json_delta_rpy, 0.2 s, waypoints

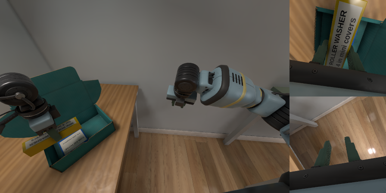R 526 -223 951, 31 -18 -93, -46 -89 2, 32. L 445 301 951, -5 5 -100, 80 60 0, 41. Base. Head -8 42. Camera 193 -11 1327, 74 -10 -67, -14 -99 0

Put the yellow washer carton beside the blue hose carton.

{"right": {"position": {"x": 0.1, "y": 0.0, "z": 0.4}}, "left": {"position": {"x": 25.3, "y": -27.3, "z": -21.9}, "rotation": {"roll": -2.5, "pitch": -1.8, "yaw": 2.0}, "grip": 0.35}, "base": {"forward": 0.0, "left": -0.1, "turn_left": 0.0}, "head": {"pan": -0.1, "tilt": 0.0}}
